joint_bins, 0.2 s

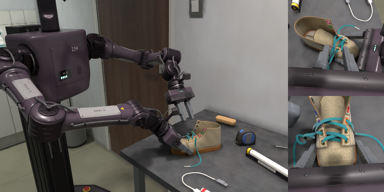R joints 66 17 -88 82 -28 -31 -93, 605 115 23, 57 48 -67, 64 -77 0, 80. L joints 55 52 -50 104 -64 -21 -93, 593 158 125, 52 -36 -77, -57 -82 0, 28. Torso joints 676. Base. Camera 888 -676 547, -48 81 -35, 87 50 -3

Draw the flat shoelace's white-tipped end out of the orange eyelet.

128 128 128 128 128 128 128 163 128 123 126 122 131 130 121 65 128 128 128 128
